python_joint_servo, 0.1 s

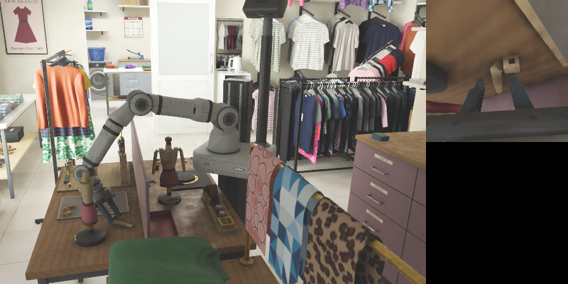R joints 47 72 73 30 68 -154, 503 -317 30, 3 64 -77, -100 5 0, 39. Torso joints 607. Base. Camera 1668 551 786, -90 -34 -29, -36 93 2
arm.servo_j([0.812, 1.257, 1.281, 0.525, 1.179, -2.684])
arm.gripper.move(0.039)
torso.move(0.607)
base.move(0.000, 0.000, 0.000)

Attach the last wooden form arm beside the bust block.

arm.servo_j([0.788, 1.257, 1.330, 0.551, 1.130, -2.699])
base.move(0.000, 0.000, -0.001)
